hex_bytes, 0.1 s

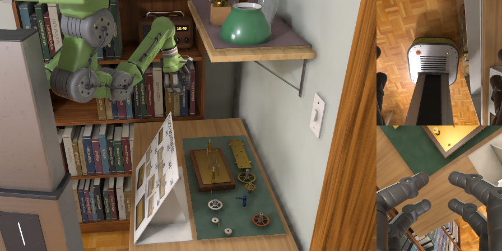R -32 658 1444, 24 97 3, -46 14 -88, 21, tips 18 -18 146, 18 18 147, -18 18 147, -18 -18 147. L -398 723 1520, 0 100 0, 99 0 -11, 126, tips 18 74 147, 18 -74 147, -18 -74 147, -18 74 147. Base. Camera 983, 0 50 87, 100 0 0

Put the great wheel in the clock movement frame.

82181183C8007F97E4D53800800800800800800800800800800800800800800800800800800000800800800800800800800800800800800800800800800
